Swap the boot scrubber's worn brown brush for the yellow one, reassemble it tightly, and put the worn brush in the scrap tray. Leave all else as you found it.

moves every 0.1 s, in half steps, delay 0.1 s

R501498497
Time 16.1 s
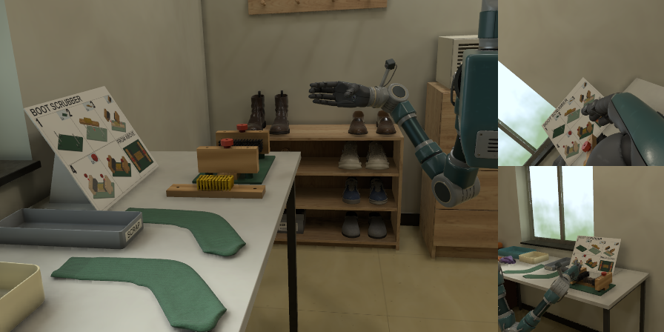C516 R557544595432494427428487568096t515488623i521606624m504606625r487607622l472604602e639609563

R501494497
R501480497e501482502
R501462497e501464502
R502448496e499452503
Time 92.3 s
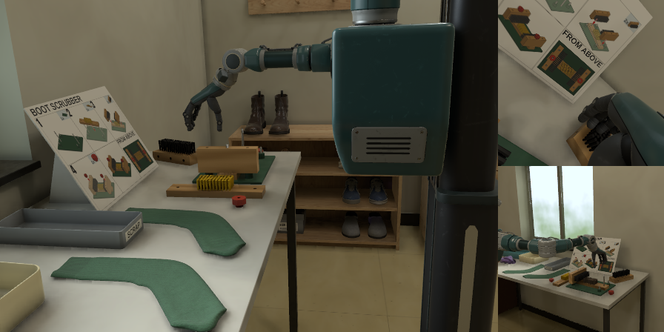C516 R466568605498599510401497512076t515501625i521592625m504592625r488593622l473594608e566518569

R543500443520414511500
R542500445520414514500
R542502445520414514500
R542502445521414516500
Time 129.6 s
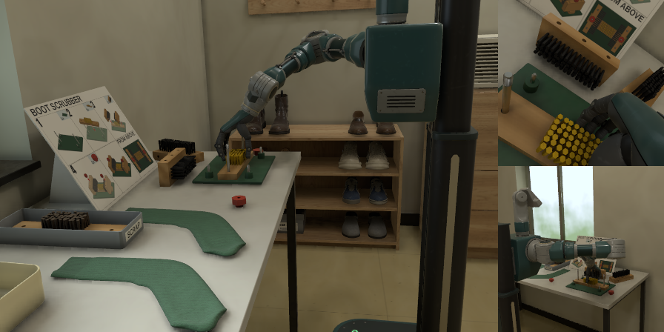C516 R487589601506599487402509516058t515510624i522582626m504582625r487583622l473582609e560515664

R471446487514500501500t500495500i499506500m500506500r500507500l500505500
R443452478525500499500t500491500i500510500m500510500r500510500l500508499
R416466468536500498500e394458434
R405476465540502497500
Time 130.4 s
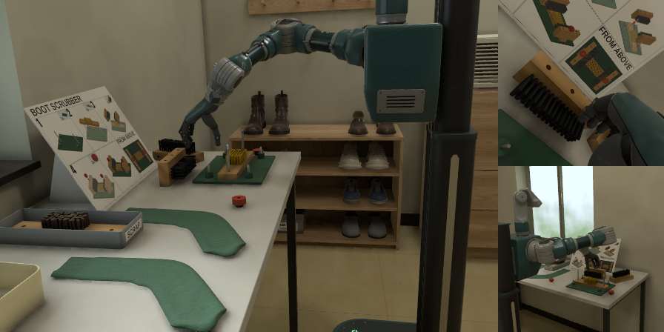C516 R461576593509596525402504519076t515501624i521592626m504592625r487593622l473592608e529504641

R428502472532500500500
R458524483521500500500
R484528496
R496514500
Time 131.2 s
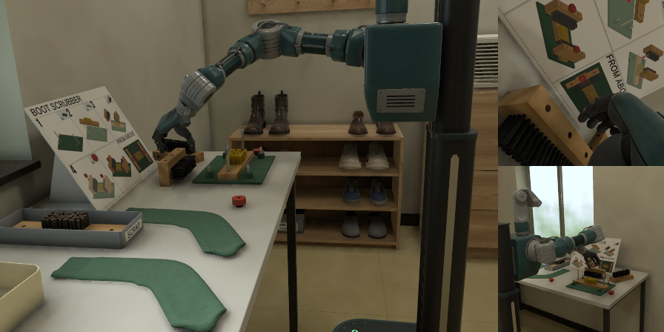C516 R445578589510588547402501520076t515501624i521592626m504593625r487593622l473592608e516506621

R498536501500496500500t500501500m500499500r500499500l500498501
R497548499500496500500t500505500i500496500m500495500r500495500l500494501e494526494
R499546498e495522491
R501532497t500505500i500496500m500495500r500495500l499495500
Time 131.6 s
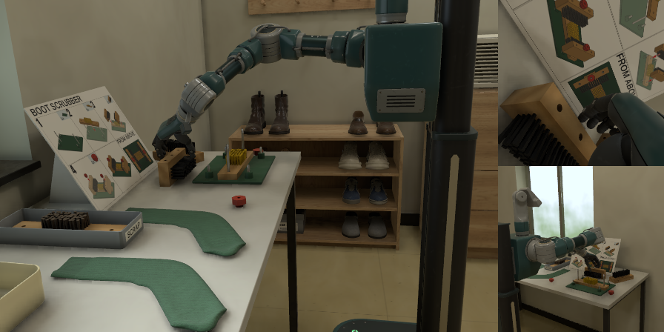C516 R444585589509588547402501518074t515502624i521592626m504591625r487592622l473590609e516509620

R502518499t500501500i500496500m500495500r500495500l499496500
R502504499t499500500i500496500m500495500r500495500l500495500
R502502499t500499500i500496500m500495500r500495500l500495500
Ri500496500m499500500r500495500l500495500
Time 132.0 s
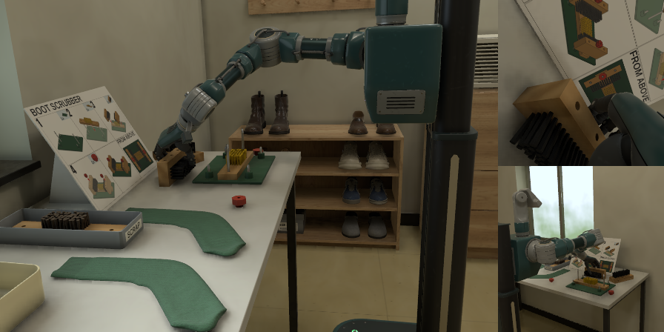C516 R444589589509588547402501517065t515505624i521586626m504585625r487585622l472583609e515511619

Ri500495500m500501500r500495500l500495500
Rt500501500i500495500r501500500l500495500
Rt500503500i500499500m500499500r501500500l500499500
Rt500517500i500494499m500495499r500498500l500504500
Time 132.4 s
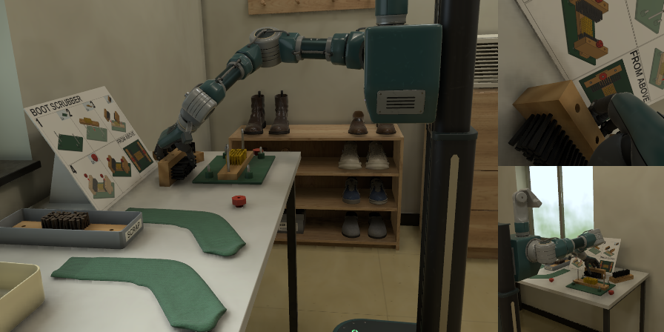C516 R444589589509588547402501517065t515503624i521582626m504585625r487581622l473576609e515511619

Rt501531497i499487498m500492498r500497500
R502496499t502537494i499482497m500491498r500495499
R502492499
R501482497t502536494i500479497m500489499r500494499l500498500
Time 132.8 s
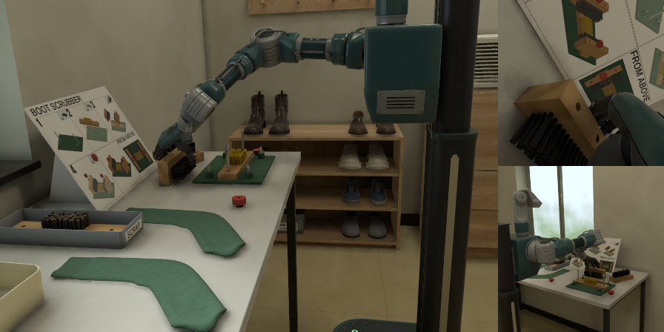C516 R444589589509588547402501517060t515507624i521582625m504582625r488582622l473580609e515511619

R501470497
R501460497
R501454497t500536493
R502456496
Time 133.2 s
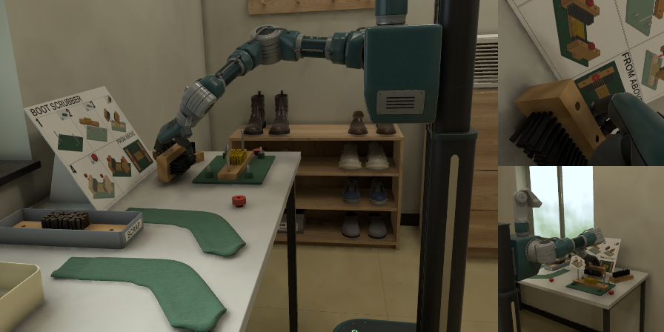C516 R444585589509588547402501517060t516507625i521582625m504582625r487581621l473578609e516509620

R501460497
R501472497
hold
hold
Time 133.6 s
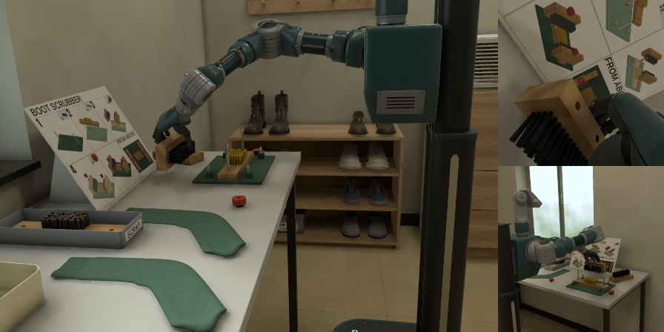C516 R444577589509588547402501517060t516507624i521582625m504582625r487581621l473578609e517505621

R503470498500496500500e506478506
R510444497500490500500e514462515
R525428492500474500500
R546438487500456500500t499536494
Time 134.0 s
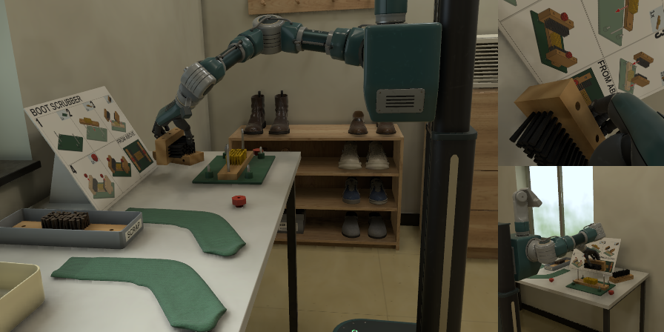C516 R445571589507588548401501514060t516507624i521582625m504582625r487581621l473578609e518501623

R556452486500442500500
R563472484499436498500e556480572
R563488484499434498500e558486568
R562492483499434498500
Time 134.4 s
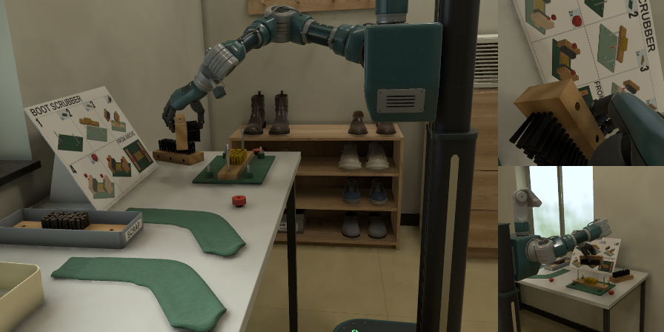C516 R454562587490588547403501477060t516507624i521582625m504582625r487581621l473578609e528495636

R561492485501434497500
R561492485501434497500
R561492485499434498500t499537493m501490498
R561492485499434498500e560496544
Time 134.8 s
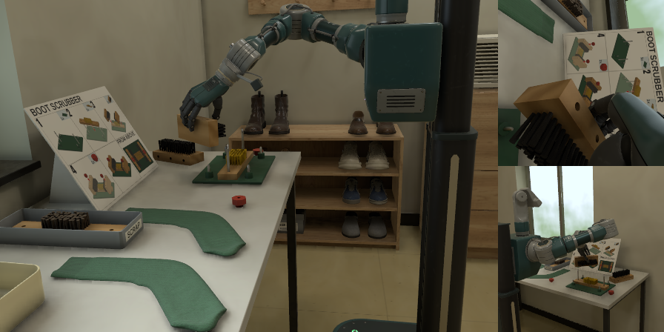C516 R466561584471588538424503435060t515507625i521582625m504582625r487581621l473578609e541494649

R560492488501434497500e558490536
R557494487501436497500e552488530
R550498490499444498500
R541500490500454500500
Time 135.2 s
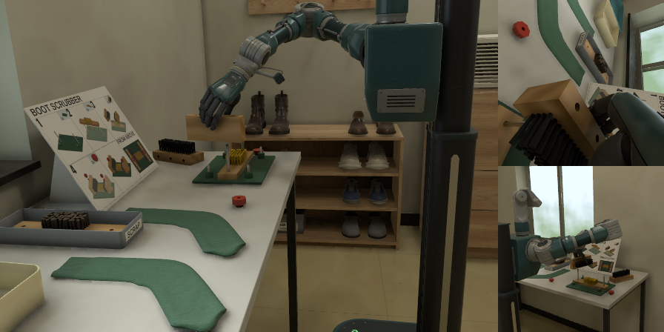C516 R478559581458588521462504407060t515507624i521582625m504582625r487582621l473578609e552493657

R524502493500472500500
hold
hold
hold
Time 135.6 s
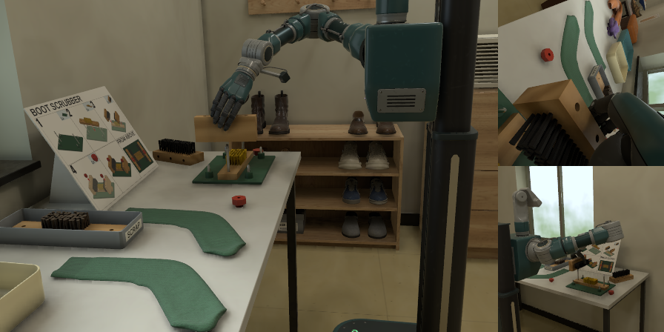C516 R483560579454588511484504401060t515507624i521582625m504582625r487582621l473578609e556494659

R502500496499502498500
R504504495500504500500
R504506495500504500500
R505504493500504500500
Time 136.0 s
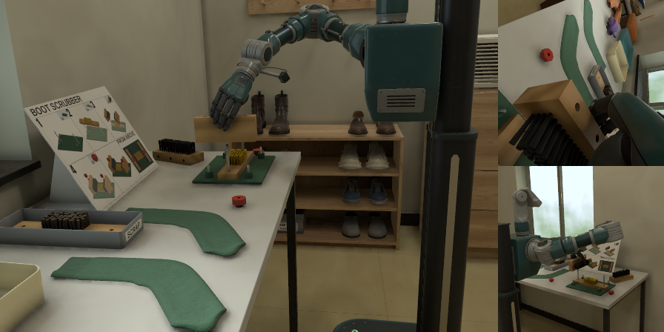C516 R483560579455588511482503402060t515507624i521582625m504582625r487582621l473578609e556494659

R503504494
R502506496
R502508499
R500506500
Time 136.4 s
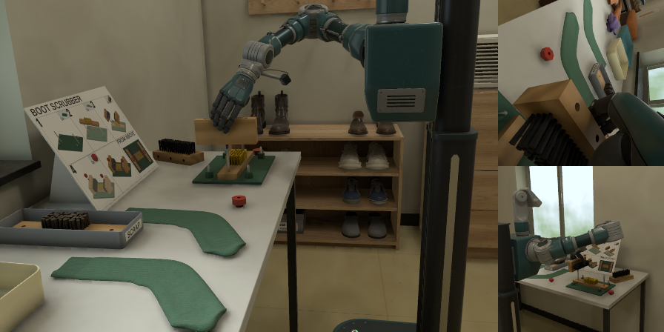C516 R483562578455588512481503402060t515507624i521582625m504582625r487582621l473578609e555494659

R502504496
R504504495
R504506495
R501506497
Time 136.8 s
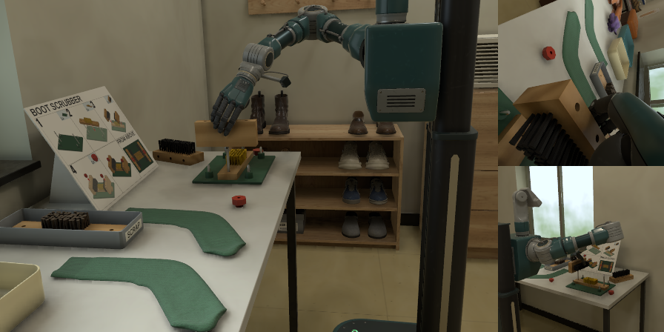C516 R483563579455588512481503402060t515507624i521582625m504582625r487582621l473578609e555495659

R501504497
Rt501536494i499480497r501494500
R503498498
hold
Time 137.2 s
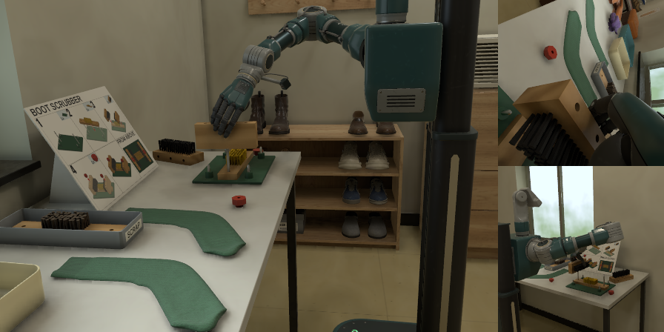C516 R483565579455588512481503402060t515507624i521582625m504582625r488582621l473578609e555496659

hold
R502502499
R500506500499502503500
R502508496
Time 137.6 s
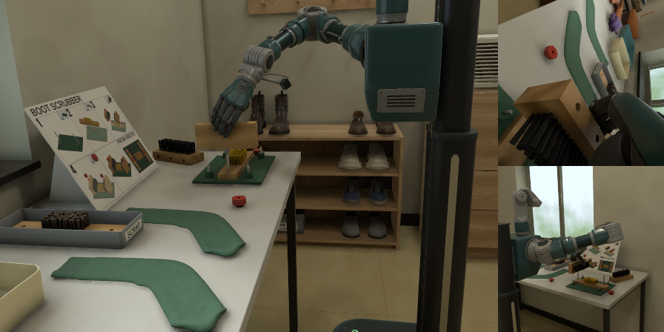C516 R483565579455588512481503402060t515507624i521582625m504582625r488582622l473578609e555496659

R505506493
R504504495
R500502500e499498498
R500502500e499498498
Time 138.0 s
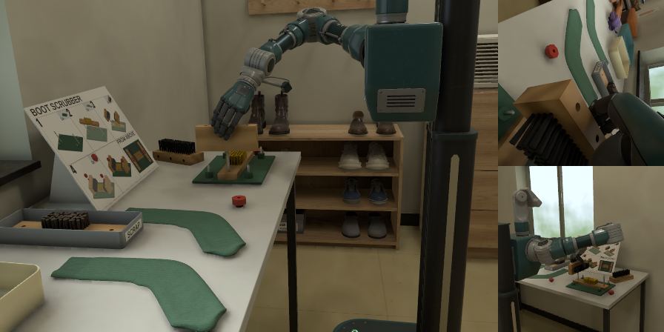C516 R483567579454588512480503402060t515507624i521582625m504582625r488582622l473578609e554497659

R502502496e499498498
hold
hold
Rt502536494m500489498
hold
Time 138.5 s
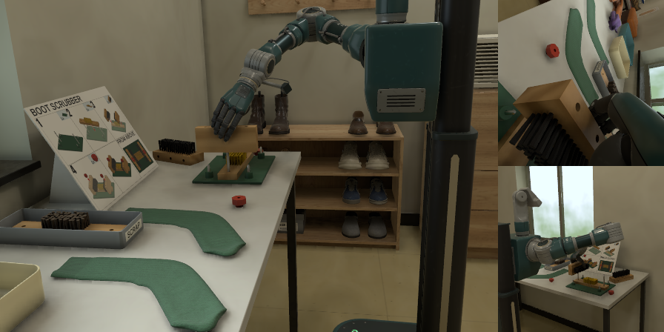C516 R483567579454588512480503402060t515507624i521582625m504582625r488582622l473578609e554496659

R502500496
R502512496500498500500
R502526496501498502500
R501540497501498502500
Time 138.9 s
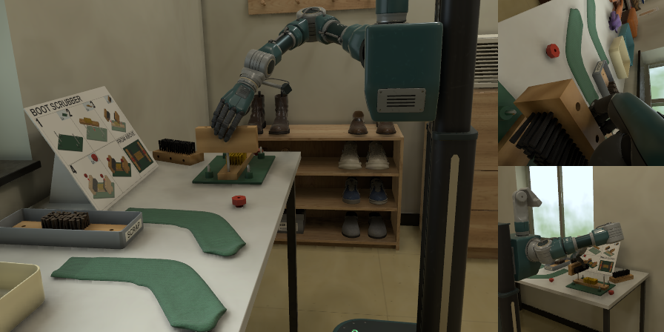C516 R483568579454588512480503402060t516507625i521582625m504582625r488581622l473578609e554497659

R502546496
R502540496
R502532496
R501526497
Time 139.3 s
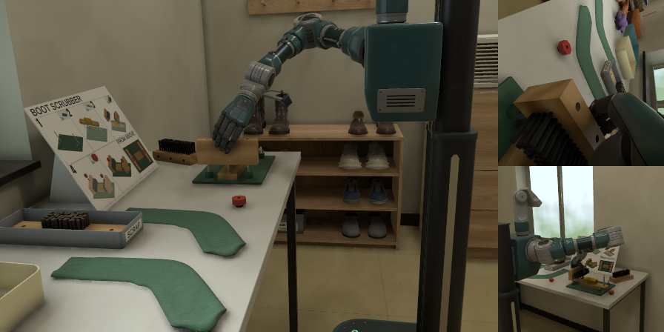C516 R483577579453588512481503402060t516507625i521582625m504582625r488581622l473578609e552502659

R501524497t500528496i499485498m500492498r500496499
R501516497t500510500i500495500m500497500r500499500
R503508498t500499500i500501500m500501500r500501500l500501500
R503502498t500499500i500501500r500501500l500502500
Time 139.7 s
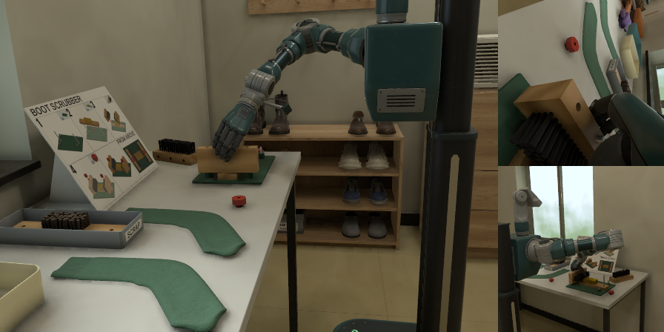C516 R483582579453588512481503402061t516506624i521582625m504582625r488582622l473578609e551506659

Rt500499500i500502500m500502500r500502500l500503500
Rt500499500i500502500m500503500r500503500l500503500
Rt500496500i500506500m500507500r500507500l500507500
Rt500495500i500508500m500508500r500509500l500513498
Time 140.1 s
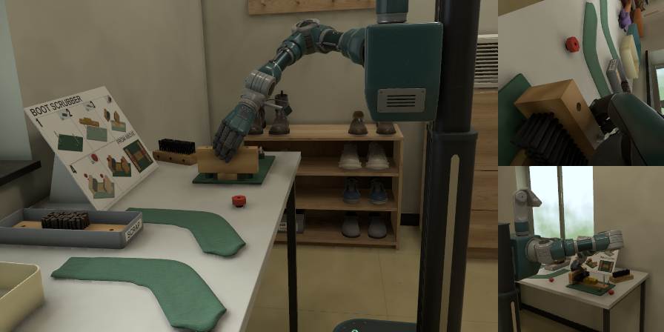C516 R483582579453588512481503402066t515503624i521584626m504584626r488584622l473581609e551506659

Rt500498500
R501496497
R501476497
R501452497t500501500
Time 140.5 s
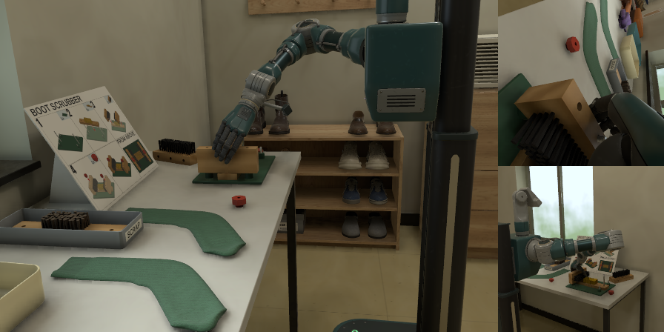C516 R483582579453588512481503402077t515500624i521592626m504592626r488592622l473594607e551506659

R501430502e518448499
R494424510499502498500t500503500i500498500m500497500r500498500l500492502
R476444537494508497500t500509500i500492500m500492500r500492500l500490502
R455474566491512496500t500502500i499500500m500500499r500494500l500495502
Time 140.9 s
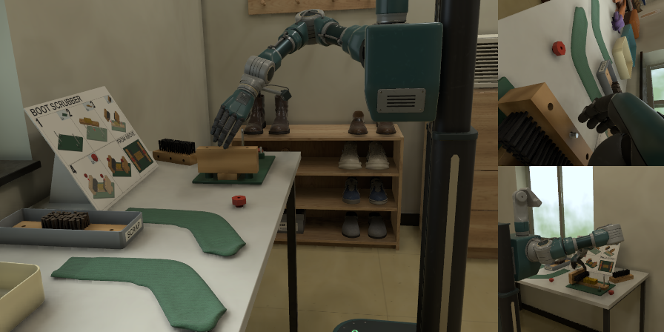C516 R483570580453588511481503402075t515501624i521592626m504592626r488592622l473592608e554497659

R444500583488516495500t500510500i500496500m500498499r500494500l499499500
R442510587485516495500t500502500m500498500r500499500l500498500
R442512587485516495500t500504500m500495500r500496500
R442512587488516495500t500503500i500496500m500495501
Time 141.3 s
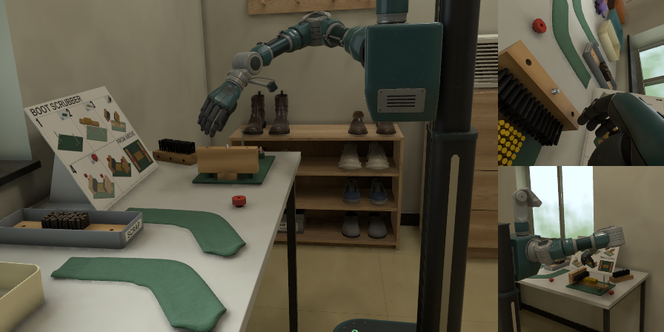C516 R472568595458590508471495404062t515510624i521587626m504588625r488585622l473585609e560502663

R444514586488516495500i500496500m500496500
R444514586486516496500t500507500m500498500e494536501
R445514588487516498500t501520497i500490499m500495499e490536499
R444512586488516500500t500503500i500498500m500498500e485532495
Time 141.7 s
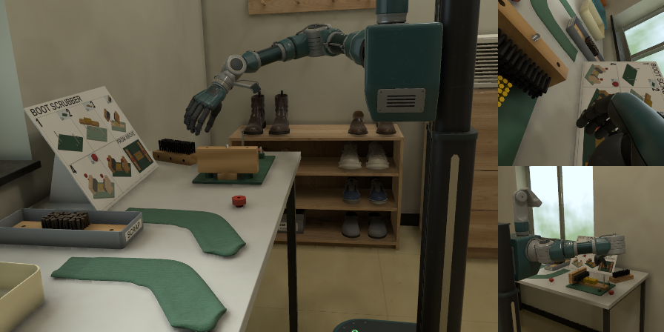C516 R461571614462592503460487409054t515513624i521582626m504582625r488582622l473584609e560510664

R444514586486516499500t499494500i500501500m500500501
R444512583486516499500t499488501m500502500
R454514571490514499500m500501500
R467516551493510500500
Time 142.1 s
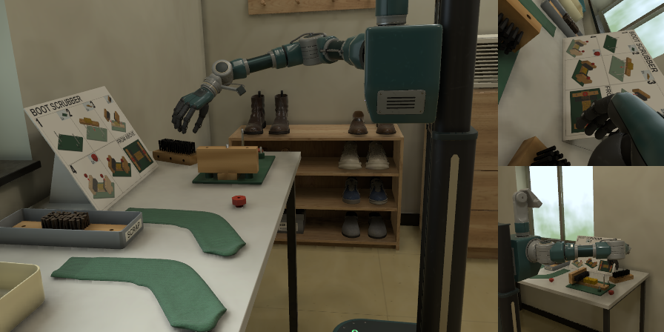C516 R449574632463593498450478416051t515515624i521581625m504581626r488582622l473584609e556518663

R483510526
hold
hold
hold
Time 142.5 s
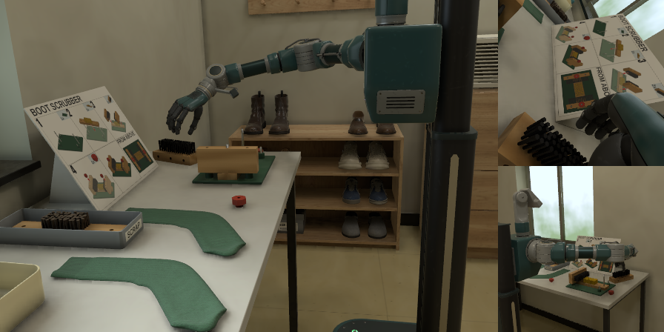C516 R444577639463593496446475419054t515512624i521581625m504581625r488582622l473584609e552521661

hold
hold
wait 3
R492514498
R483532498
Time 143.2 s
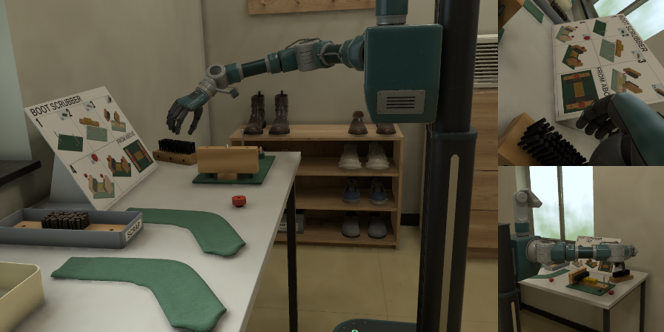C516 R444577639463593496446476419054t515512624i521581625m504581625r488582622l473584609e552521661

R480540498
R485534497t500503500i500497500m500497500r500497500l499498500
R489530497t500506500i500495500m500495500r500495500l499496500
R491528496i500495500m500495500
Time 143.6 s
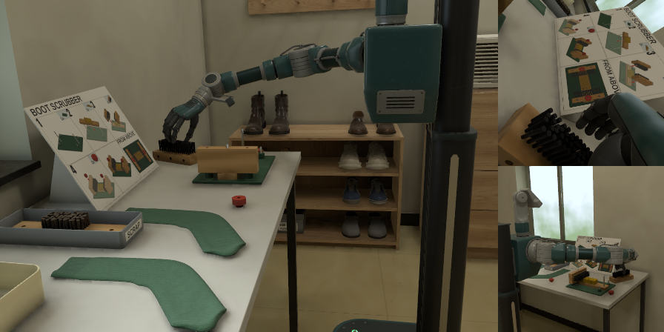C516 R440584639463593496446476419051t515513624i521580625m504580625r488581622l473583609e548526658

R495518499t500505500i500495500m500495500r500495500l500496500
Rt500504500i500495500m500495500r500495500l500496500
Rt500504500i500495500m500495500r500494500l500496500
Rt500504500i500495500m500495500r500494500l500496500
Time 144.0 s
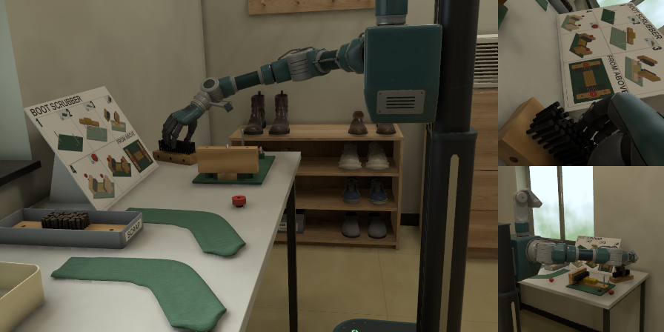C516 R439588639463593496446476419038t515520624i521573625m504573625r488574622l472577609e546529656

Rt500504500i500495500m500495500r500494500l500496500
Rt500504500i500495500m500495500r500500499l500496500
Rt500499500i500495500m500499500l500496500
Rt500507499i500497499m500498499r500498499l500493500
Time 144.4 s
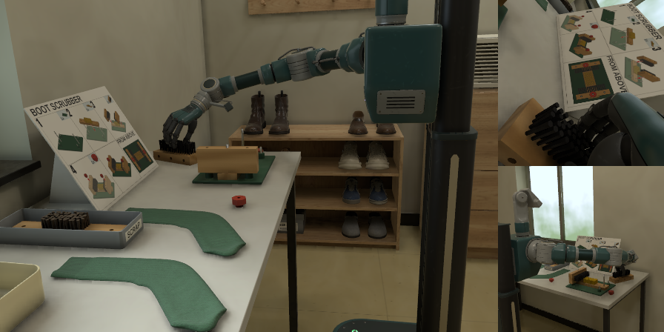C516 R439588639463593496446476419032t515522625i521569626m504569626r488571622l472573609e546528656

Rt502520495i500491497m500495498r500498500
Rt503532489i499485495m500492497r500497500
R502498496t503533488i499483495m500491497r500496499
R502494496t503532488i499481494m501489496r500495499l500498500
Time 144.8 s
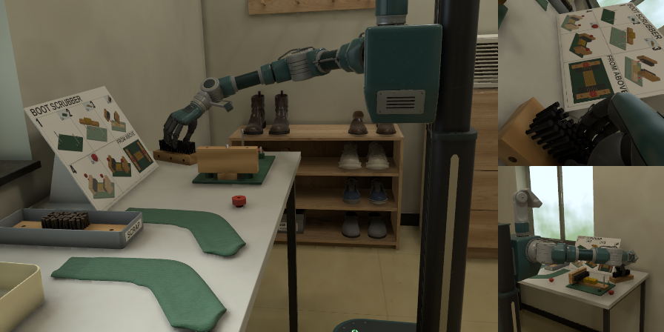C516 R439588640463593496446476419028t515525624i521568625m504569625r488571621l472566609e546528656

R502480496
R501466497502500499500
R501458495507498496500
R503462494512494493500
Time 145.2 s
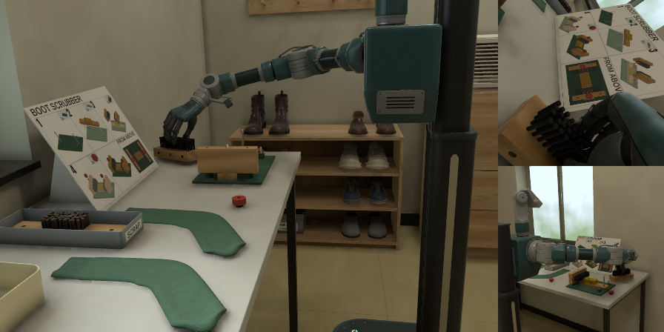C516 R439584640464593497446477419028t517525624i520568625m504568625r488569621l472565609e546527657

R502476492521490488500
R500488493529488483500
R499496491537486481500t500532488m500490497r500496499
R501498490541484479500
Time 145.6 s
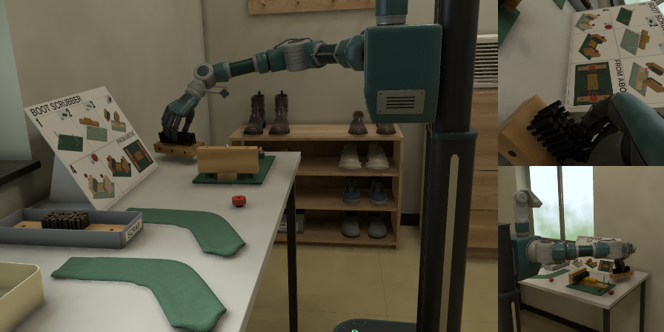C516 R439580639473596511451496413028t517525624i520568625m504568625r488569621l472565609e543520654

R501502490541482479500
R502502492541482479500e449472453
R504504491542482478500
R504504491544484481500
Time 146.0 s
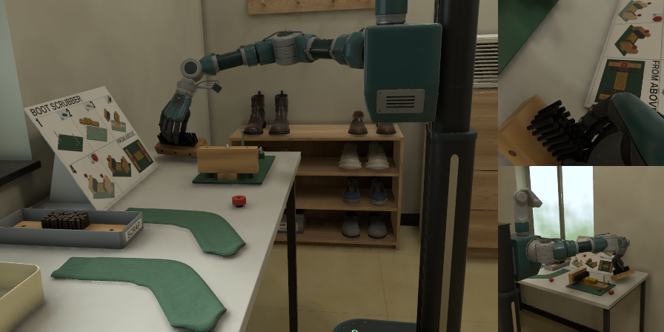C516 R439581639485592536464529411028t517525624i520568625m504568625r487568621l472565609e533514647

R504506491545484485500t499531488
R506506490544482488500e466480457
R506508490546482487500e467480452
R506508490547482489500
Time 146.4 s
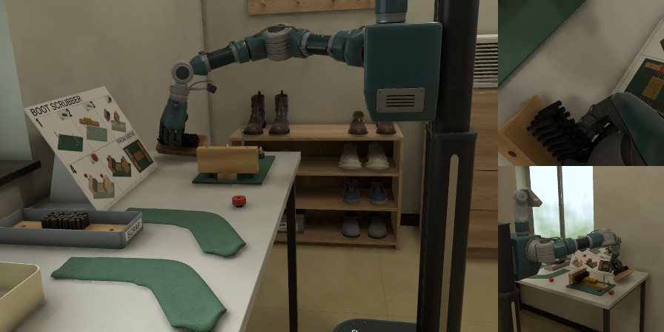C516 R440582639488578561480559422028t516525624i520568625m504568625r487568621l472565609e526508638

R506508490545482490500e473504462
R508508493543484491500e475510466
R506508494537486492500t498531488i500481494r501496499e478518471
R504504495528490493500e484518477
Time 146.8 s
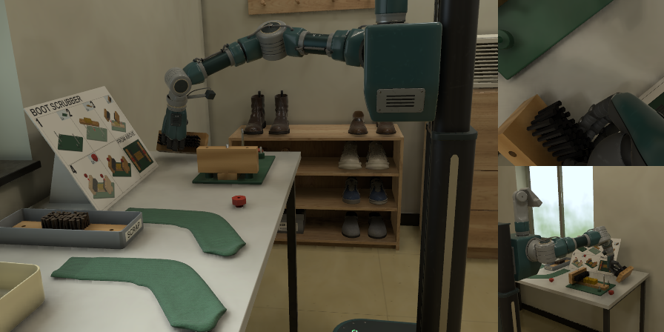C516 R441584638485556581493582443028t516525624i520568625m504568625r487568621l472565609e521507630

R504502495516494495500
R502498496506498499500
hold
hold
